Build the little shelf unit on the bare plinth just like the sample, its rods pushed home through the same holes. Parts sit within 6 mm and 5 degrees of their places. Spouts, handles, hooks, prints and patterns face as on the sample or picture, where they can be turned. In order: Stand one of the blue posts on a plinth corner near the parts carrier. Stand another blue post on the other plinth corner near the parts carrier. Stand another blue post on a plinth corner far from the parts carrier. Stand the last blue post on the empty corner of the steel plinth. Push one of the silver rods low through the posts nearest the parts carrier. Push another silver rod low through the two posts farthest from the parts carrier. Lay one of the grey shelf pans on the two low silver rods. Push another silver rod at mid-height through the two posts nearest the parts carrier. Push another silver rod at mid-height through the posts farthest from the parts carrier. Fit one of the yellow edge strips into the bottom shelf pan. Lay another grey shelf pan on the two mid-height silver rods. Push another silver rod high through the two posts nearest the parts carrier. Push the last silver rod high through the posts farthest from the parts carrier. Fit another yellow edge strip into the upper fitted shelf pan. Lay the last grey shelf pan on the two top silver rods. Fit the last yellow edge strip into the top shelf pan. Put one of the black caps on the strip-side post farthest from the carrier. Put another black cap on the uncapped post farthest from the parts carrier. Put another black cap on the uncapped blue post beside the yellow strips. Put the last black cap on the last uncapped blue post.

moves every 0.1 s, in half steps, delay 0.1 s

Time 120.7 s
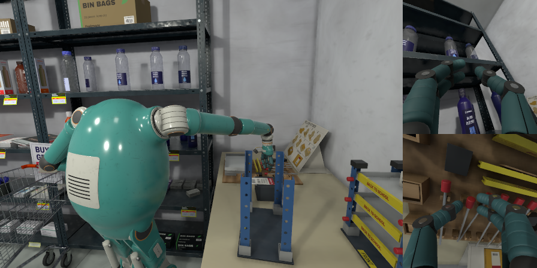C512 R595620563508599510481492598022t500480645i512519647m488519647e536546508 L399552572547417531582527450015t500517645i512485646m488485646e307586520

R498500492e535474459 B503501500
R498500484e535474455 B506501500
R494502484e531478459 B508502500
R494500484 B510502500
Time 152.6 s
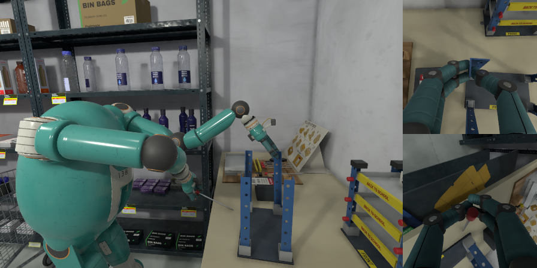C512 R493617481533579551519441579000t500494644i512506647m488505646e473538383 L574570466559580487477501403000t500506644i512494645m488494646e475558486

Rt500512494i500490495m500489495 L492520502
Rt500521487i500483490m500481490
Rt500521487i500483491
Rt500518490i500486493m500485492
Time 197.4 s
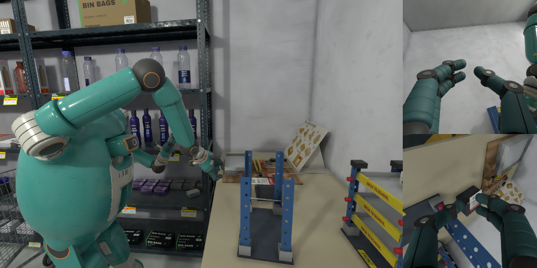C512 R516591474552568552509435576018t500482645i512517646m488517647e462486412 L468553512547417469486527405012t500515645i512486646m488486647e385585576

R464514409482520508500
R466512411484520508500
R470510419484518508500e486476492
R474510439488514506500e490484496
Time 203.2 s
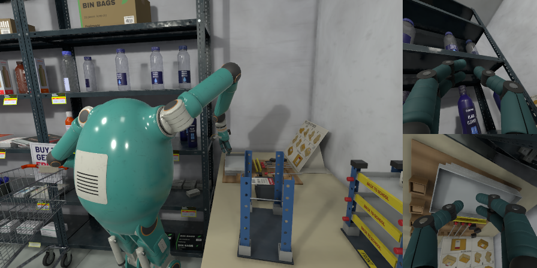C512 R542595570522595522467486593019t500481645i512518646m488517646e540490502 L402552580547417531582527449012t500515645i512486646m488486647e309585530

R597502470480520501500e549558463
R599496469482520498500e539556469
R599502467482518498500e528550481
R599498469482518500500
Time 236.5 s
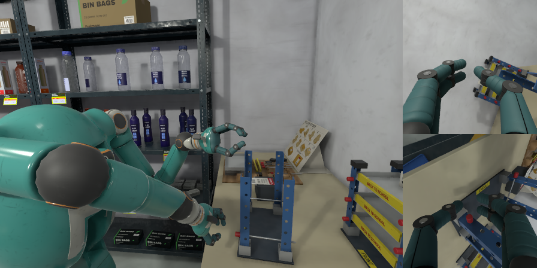C512 R511613412546569556522430568021t500480645i512519647m488519646e453529327 L523539420575474440494588453012t500515646i512486647m488486647e436609481

L394514575430526490500
L408522568442524491500
L424526562452522493500
L425530560458522493500e464426645
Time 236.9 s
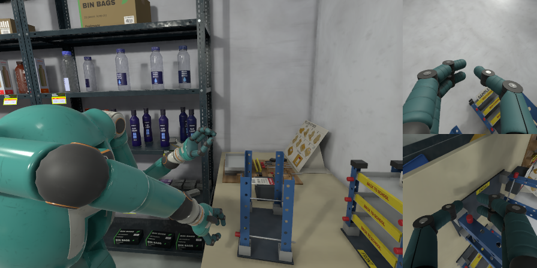C512 R511613413546569556522430568021t500480645i512519647m488519646e453529327 L502541435562443447488560421012t500515646i512486647m488486647e414604510

L416538564458526491500e457430607
L408542564458530487500e460438581
L414542562462530487500e469450559
L429540552470526491500e477466537
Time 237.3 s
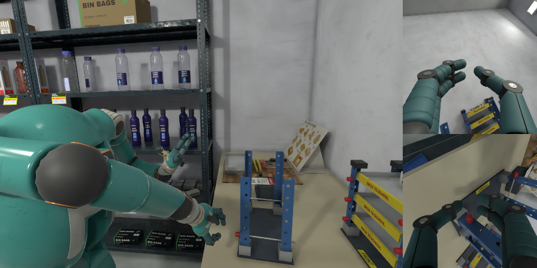C512 R511613412546569556522430568021t500480645i512519647m488519646e453529327 L485547447549426454476539411012t500515646i512486647m488486647e406593526

L451530537480518493500e486480518
L473520523486510494500e492492508
L488512508e500498502
Le502500500
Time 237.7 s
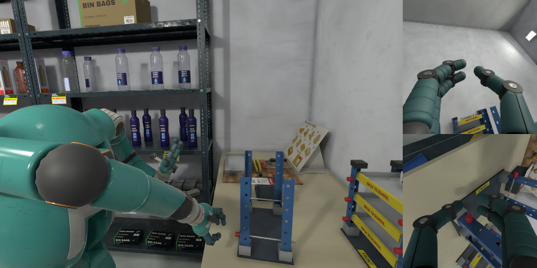C512 R511613412546569556522430568021t500480645i512519647m488519646e453529327 L475552454540417461467527410012t500515646i512486647m488486647e402588532

hold
L502500500
hold
hold
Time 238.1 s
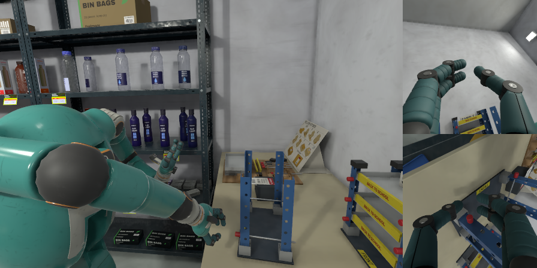C512 R511613413546569556522430568021t500480645i512519647m488519646e453529327 L475552454540417461467527410012t500515646i512486647m488486647e402588532

R500500502 L502498500
R500502502
hold
hold
R500480500490494504500t500502500i500498500m500499500
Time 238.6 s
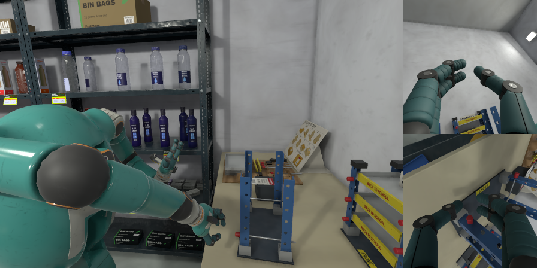C512 R511613413546569556522430568021t500480645i512519647m488519646e453529327 L475552454540417461467527410012t500515646i512486647m488486647e403588532

R496464496478488507500
R487458478468484509500t500509497i500493498m500493498
R475470455462482511500t500501500i500499500m500499500
R470476433460482507500t500509497i500493498m500493498
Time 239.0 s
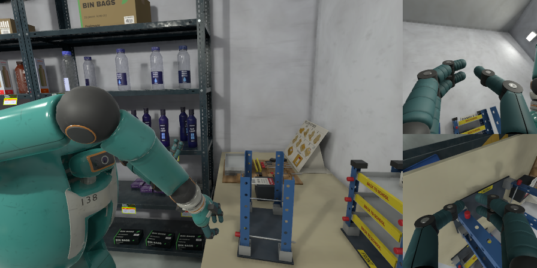C512 R507607408536582544517448584012t500486644i512514646m488515646e453500348 L475552454540417461467527409012t500515646i512486647m488486647e403588532

R464490423462482507500t500499501i500500501m500499501
R468498435470486507500t500504499i500497499m500497499e478452569
R477500457478490505500t500496502i500502501m500501501e487476530
R487502478e494490510
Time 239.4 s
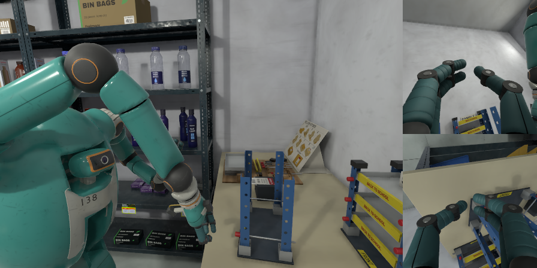C512 R501606394529592528509468594008t500487644i512513646m488513645e448488362 L475552454540417461467527410012t500515646i512486647m488486647e403588532

Re498496506
R498502500498500502500e500500504
Re500500502
hold
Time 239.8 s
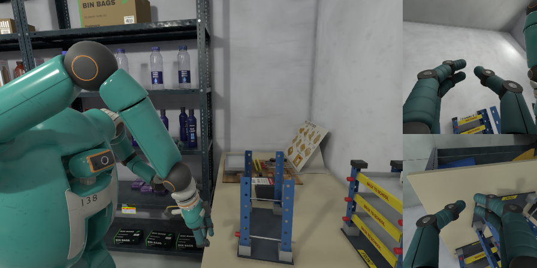C512 R501605392528592526509471595013t500484645i512514646m488514646e448487362 L475552454540417461467527410012t500515646i512486647m488486647e403588532

hold
hold
B502502504
B504504512
B506507521
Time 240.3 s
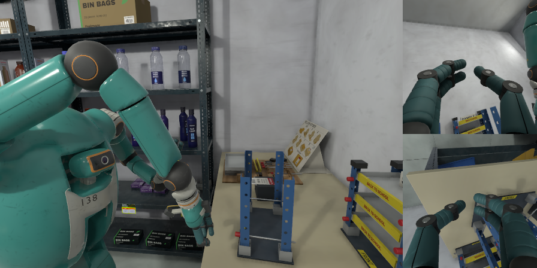C512 R501605394528592526508470595013t500484645i512514646m488514646e450487364 L475552455540417461468527409012t500515646i512486647m488486647e402588533

B509510529
B511512537
R502500502 B513515545
B515517552
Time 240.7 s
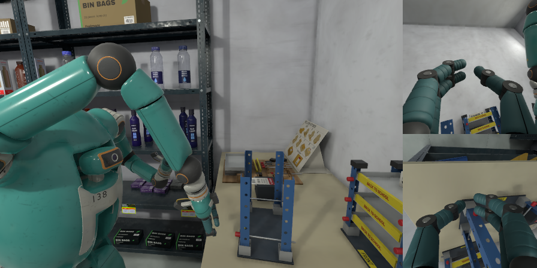C512 R508606408525592529499470596013t500484645i512514646m488514646e461487375 L476552466544417465477527407012t500515646i512486647m488486647e395588537

B518520558
B519522564
B520524569
B521525573
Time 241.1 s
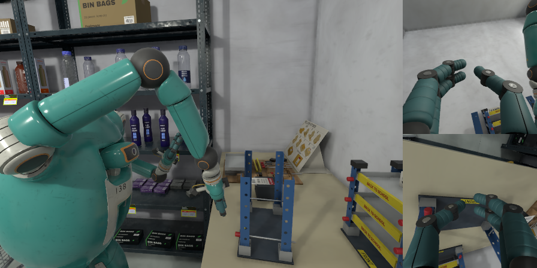C512 R517606437520592533482470594013t500484645i512514646m488514646e477487396 L475552488550417473494527404012t500515646i512486647m488486647e382588543

B522526576
B523527580
B523528582
B524529583
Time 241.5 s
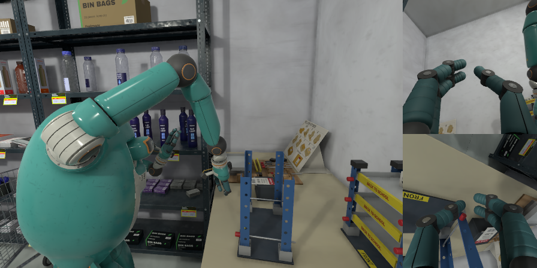C512 R521605470513592536463471588013t500484645i512514646m488514646e489487419 L469552512554417484514527405012t500515646i512486647m488486647e369588547

B524529583
B523528580
B522527579
B522526577
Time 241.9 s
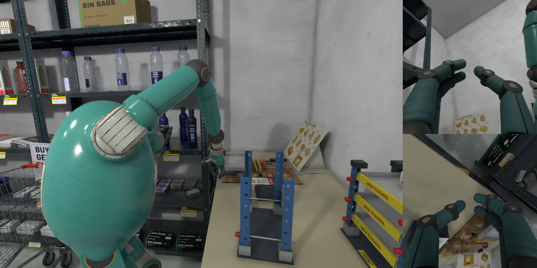C512 R515606516502592538440471574013t500484645i512514646m488514646e498487462 L454552542557418500539527412012t500515646i512486647m488486647e345588547

B521525573
B520523568
B519522564
B517520558
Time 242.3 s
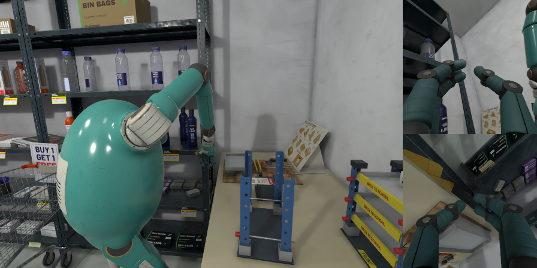C512 R501606549494592538425471560013t500484645i512514646m488514646e497487492 L436552561555417512558527423012t500515646i512486647m488486647e329588543

B515517551
B513515545
B511512537
B509509529
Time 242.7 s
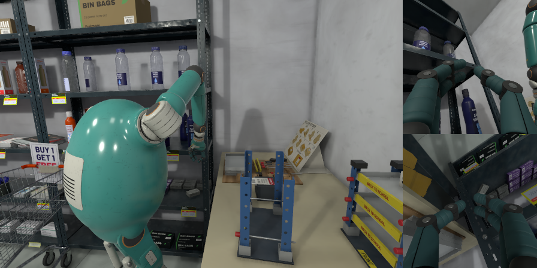C512 R488606570488592536417471548013t500484645i512514646m488514646e493487511 L421552572553417520568527432012t500515646i512486647m488486647e320588538

B507507521
B504504512
hold
hold
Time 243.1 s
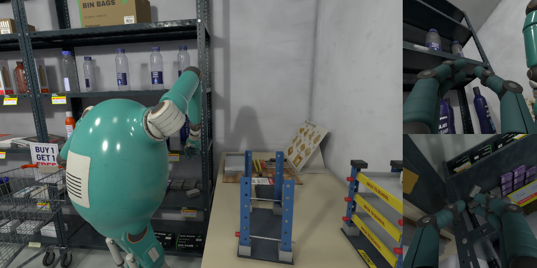C512 R482606577486592536415471543013t500484645i512514646m488514646e491487517 L416552576551417523572527436012t500515646i512486647m488486647e317588537

R512500502498498496500e504502500 B500500500
R524500509496494490500e508506500
R532500513496494488500e512508500
R540500515496492484500e512510502
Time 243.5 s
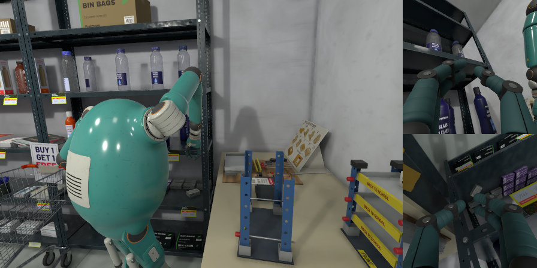C512 R486605578490593534412475541013t500484645i512514646m488514646e493488517 L416552575551417523572527436012t500515646i512486647m488486647e317588537

R548502515496492482500e512514504
R552500517493492480500e510512504
R565498522491488474500e510518506
R583504528489484468500e512530510
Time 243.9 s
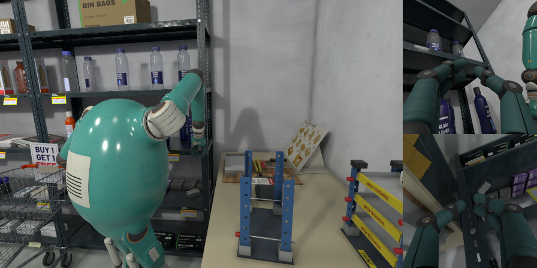C512 R496606582500596530407489536013t500484645i512514646m488514646e496492518 L416552575551417523572527436012t500515646i512486647m488486647e317588537

R599496534491482462500e514534510
R601502533489480460500e516546514
R599502534487480460500e520552511
R595502532487482462500e524558509
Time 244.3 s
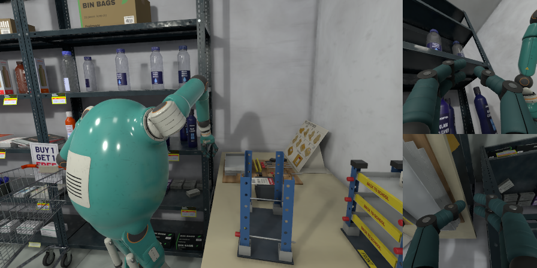C512 R517606589523594524404517523013t500484645i512514646m488514646e500501520 L416552575551417523572527436012t500515646i512486647m488486647e317588537

R581502526491484468500e522552505
R558500519495488476500e516540504
R534500511498494486500e510526502
R512502506498498494500e504512502
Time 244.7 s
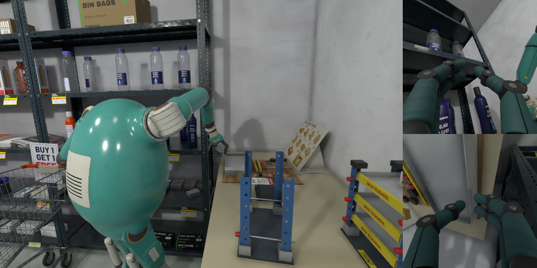C512 R533606594539589522408538511013t500484645i512514646m488514646e504510521 L416552575551417523572527436012t500515646i512486647m488486647e317588537

Re500502502
R498500500
hold
R502504502
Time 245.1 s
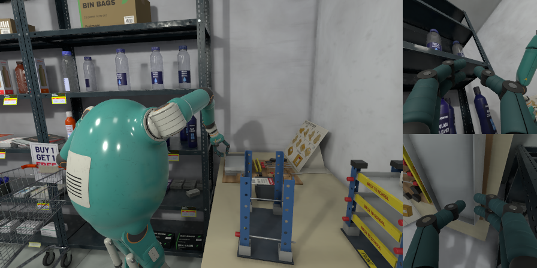C512 R534606595541589521409539511013t500484645i512514646m488514646e504511521 L416552575551417523572527436012t500515646i512486647m488486647e317588537

R506516508e510528500
R508526512e516542498
R510528512502500500500e516544500
R506530508e510540500
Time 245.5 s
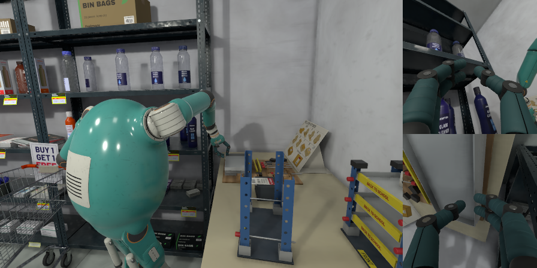C512 R535609597541589521409539511013t500484645i512514646m488514646e507518521 L416552575551417523572527436012t500515646i512486647m488486647e317588537

R502526504e506532500
R500526502e504528500
R500526500e504524502
R500518500e504516500
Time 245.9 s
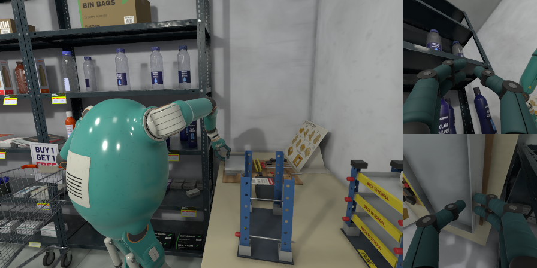C512 R536615597541589522409539511013t500484645i512514646m488514646e508525521 L416552575551417523572527436012t500515646i512486647m488486647e317588537

hold
hold
hold
hold
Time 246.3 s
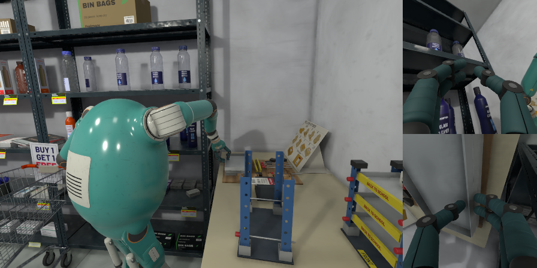C512 R536617597541589522409539511013t500484645i512514646m488514646e508525521 L416552575551417523572527436012t500515646i512486647m488486647e317588537

Rt500505500i500496500m500496500
hold
Rt500505500i500495500m500496500
Rt500505500i500501500m500496500
Rt500505500m500496500
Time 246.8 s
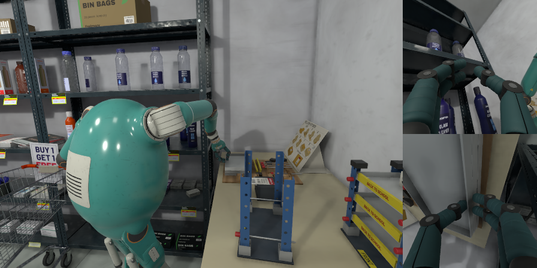C512 R536617597541589522409539511004t500490646i512512647m488510646e508525521 L416552575551417523572527436012t500515646i512486647m488486647e317588537

Rt500505500m500496500
Rt500501500i500499500m500500501
Rt500510495i500491497m500493497
Rt500519489i500484493m500485492
Rt500526483i500479490m500479488
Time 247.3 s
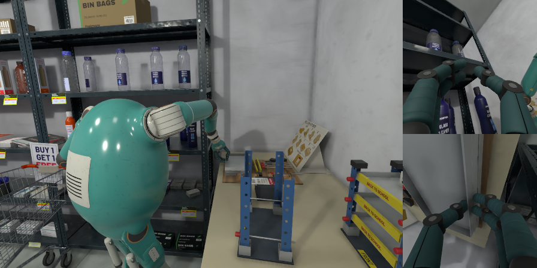C512 R536617597541589522409539511000t500493645i512511646m488508647e508525521 L416552575551417523572527436012t500515646i512486647m488486647e317588537

Rt500524484i500481491m500480489
R500496500500500496500t500524485
R500488500498500486500e490496504
R498476502498500484500m500480490e492492504
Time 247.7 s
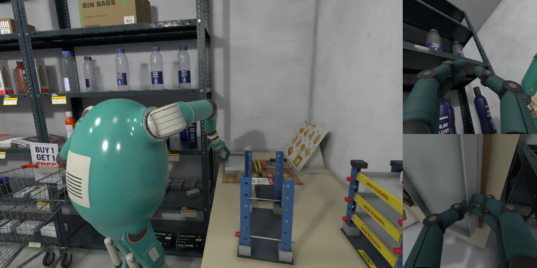C512 R536617597542588522409541511000t500494645i512510645m488507646e507525521 L416552575551417523572527436012t500515646i512486647m488486647e317588537

R498464502500500488500e502484498
R500460502e508480494
R500464500e506480496
R498476498498500498500e500486500
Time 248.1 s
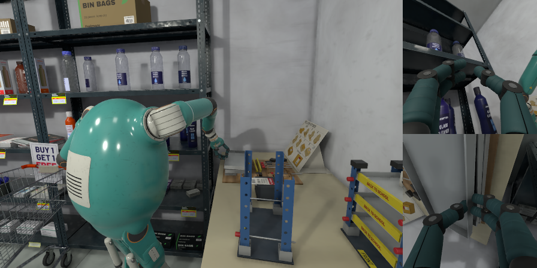C512 R536610598547585522412546511000t500493645i512510646m488507646e509521520 L416552575551417523572527436012t500515646i512486647m488486647e317588537

R498488498e498494502
R500494500498500496500e496500504
R500498500e496500504
Re496500502
